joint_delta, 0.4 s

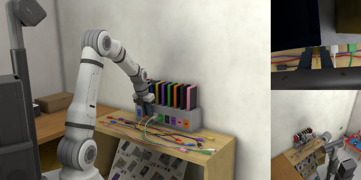R joints -33 17 108 -6 38 17, 522 285 58, 27 10 -96, 35 -94 0, 15. Torso joints 316. Camera -184 -921 532, 45 86 -24, 88 -47 -4

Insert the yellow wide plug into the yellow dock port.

R501500498506506495515
